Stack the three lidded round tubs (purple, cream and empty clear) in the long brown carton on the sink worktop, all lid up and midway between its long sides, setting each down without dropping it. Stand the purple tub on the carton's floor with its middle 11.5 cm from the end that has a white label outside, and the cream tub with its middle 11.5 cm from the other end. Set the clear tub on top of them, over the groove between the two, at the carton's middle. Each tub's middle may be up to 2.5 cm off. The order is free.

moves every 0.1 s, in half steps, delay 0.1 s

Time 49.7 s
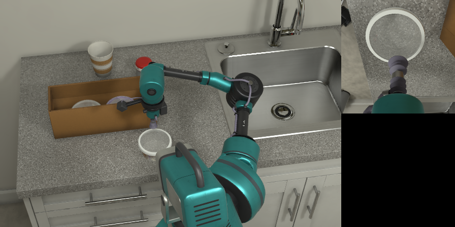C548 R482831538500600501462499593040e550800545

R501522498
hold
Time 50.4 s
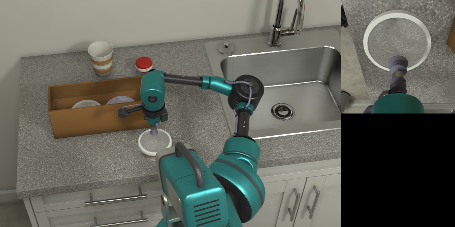C548 R482837538500600500462500593040e551803545

R502544501
R500536500
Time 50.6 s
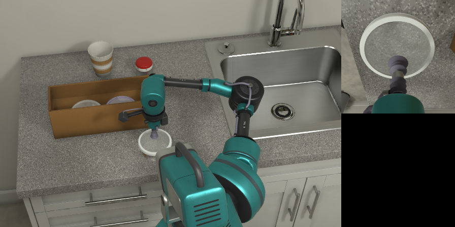C548 R482842538500600500462500593040e551804545

R500526500
R500516500
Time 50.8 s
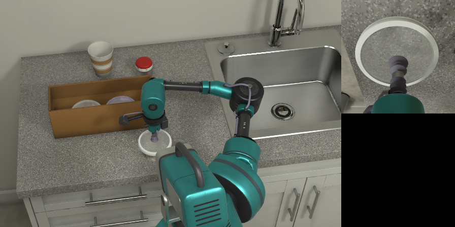C548 R482845538500600500462500593040e552805545

R500510500
hold
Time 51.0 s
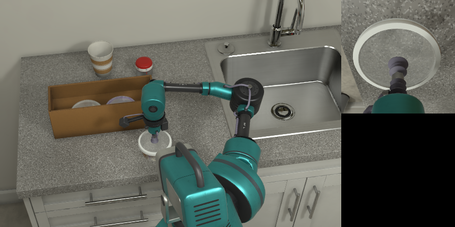C548 R482847538500600500462500593040e552806545

hold
R500502500500500500460
hold
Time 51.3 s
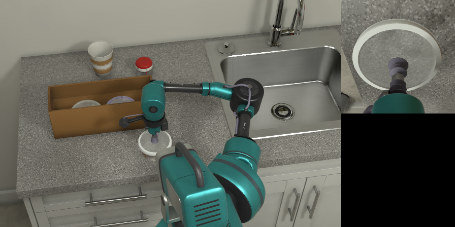C548 R482847538500600500462500593040e552806545

hold
hold
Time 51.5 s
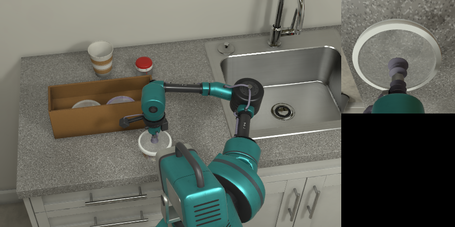C548 R482847538499600500463500593040e552806545

hold
hold
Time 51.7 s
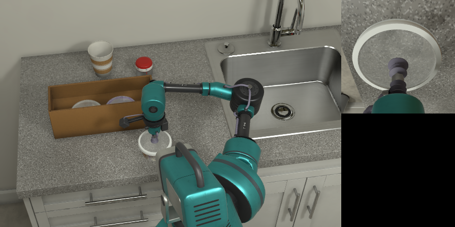C548 R482847538499600500463500593000e552806545

hold
hold
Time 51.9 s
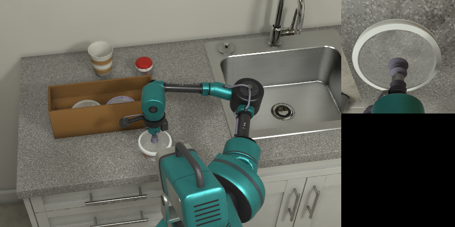C548 R482847538500600500463500593000e552806545

R500482500
R500460500
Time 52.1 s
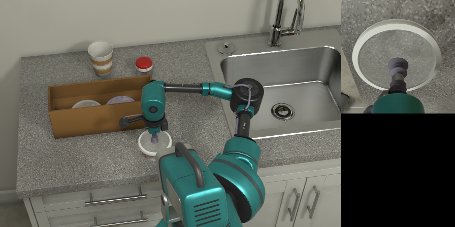C548 R482847538500600500463500593000e552806545

R500436500
R500416500e488468497
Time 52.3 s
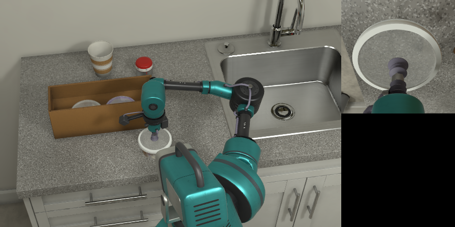C548 R482843538499600500463500593000e552805545

R497404501503500499500e484462497
R494400504504500500500e477460497
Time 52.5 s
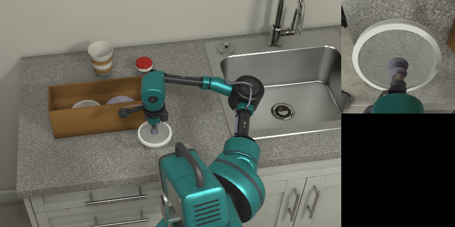C548 R482834538499600500463500593000e551802545

R480406515509500500500e467458496
R464414528511500500500
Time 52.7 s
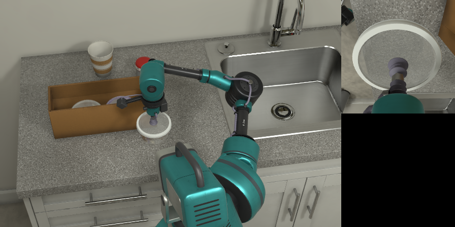C548 R482823538499600502463498593000e549798545

R444440543511500500500
R428462553513500501500
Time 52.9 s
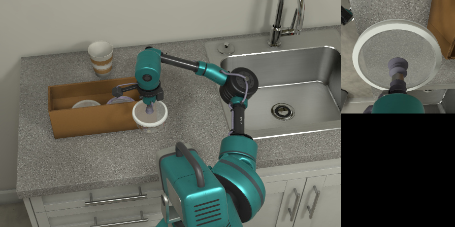C548 R478813541499600506463495593000e543793544

R419482560514500504500
R418494562514500504500
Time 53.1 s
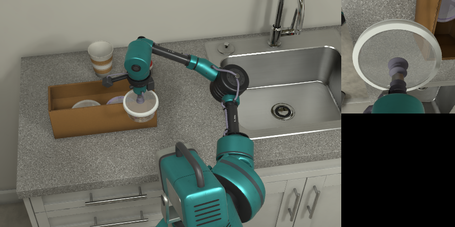C548 R470809547499600509463491592000e535789543

R417502564514500502500
R417504564514500502500
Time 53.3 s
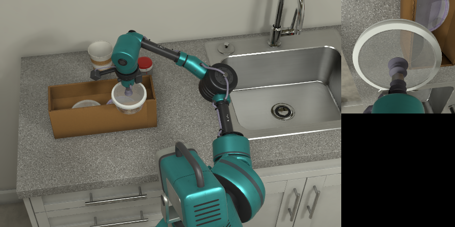C548 R461807554498599514463487592000e527788542

R420502561512500503500
R429502556510500502500
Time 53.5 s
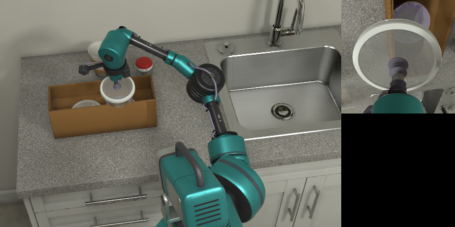C548 R452808561498598518463483591000e518786540

R446502542510500502500
R464504528
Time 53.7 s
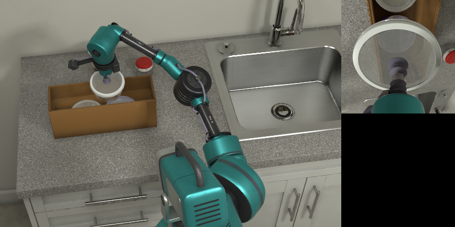C548 R444807567498598521463480591000e508786536

R482504516504498502500
hold
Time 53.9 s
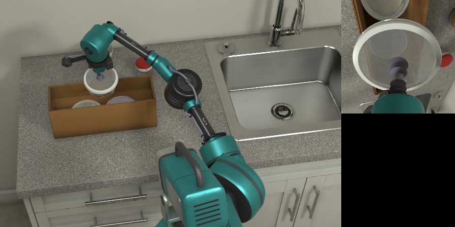C548 R440808570497597523463477590000e503786534

hold
hold
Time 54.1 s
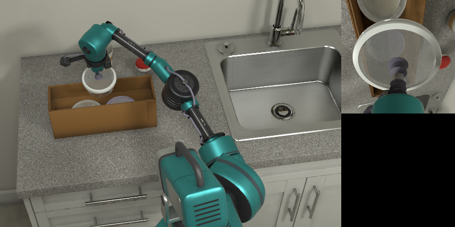C548 R439808570496597524463477590000e502786533

R500520500
R501542503501500503500
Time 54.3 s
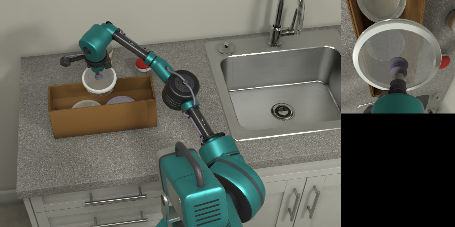C548 R440808570496597524463477590000e502786533

R501552507497500503500
R499550508493500501500
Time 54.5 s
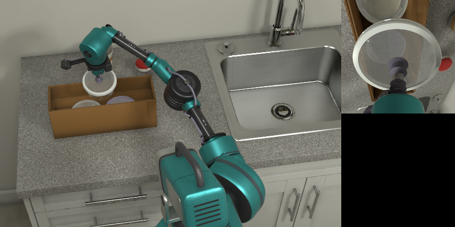C548 R440812571496597524463476590000e504788535

R497548507489500500500
R499542506487500499500
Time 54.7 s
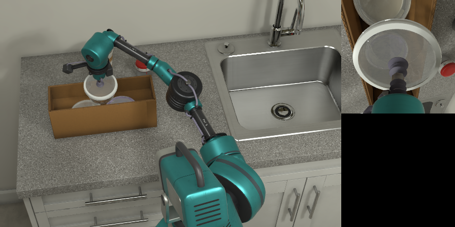C548 R439818572495598522463478590000e505791537

R500530504494500499500
R500516500504500500500
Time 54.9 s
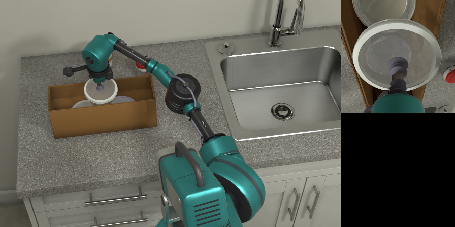C548 R439823572496598517463483591000e504794537

R501510498508500501500
R501508498508500501500
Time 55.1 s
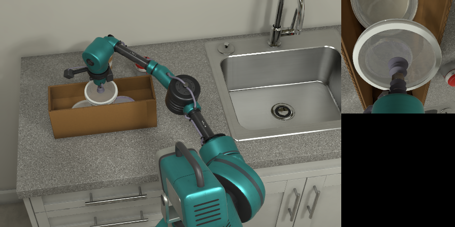C548 R439825572496598518463482591000e504795537

R501508498506500501500
R501508498506500501500
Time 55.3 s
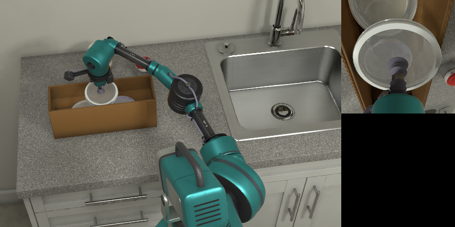C548 R439826572495598521463479590000e506795538

R501508498506500501500
R501508498506500501500
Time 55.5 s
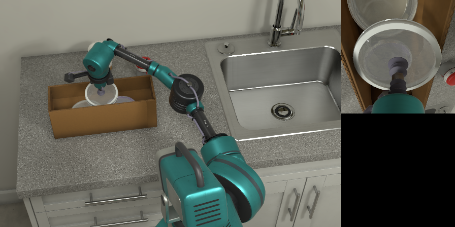C548 R439827572495597523463476590000e507795539

R500508500
R500508500
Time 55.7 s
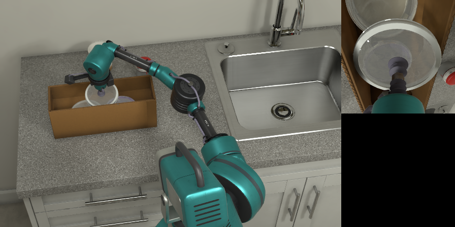C548 R440828572495596526463474589000e508795539

R500508500
R499508502498500499500
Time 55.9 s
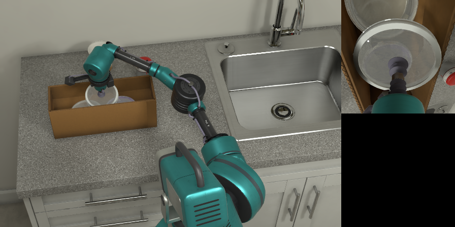C548 R440829572495596526463474589000e508796539

R499508502490500498500
R499506502483500499500
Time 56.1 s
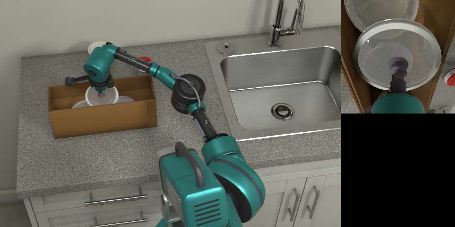C548 R440829572495597526463474589000e508796539

R499506502481500498500
R500506500482500496500
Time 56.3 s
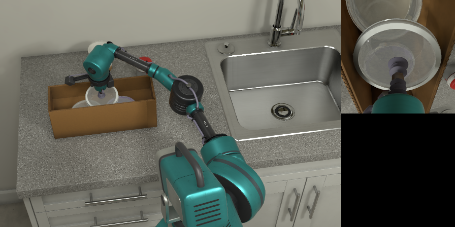C548 R439830572496598519463480591000e506797539

R500508500482500496500
R500510500482500496500
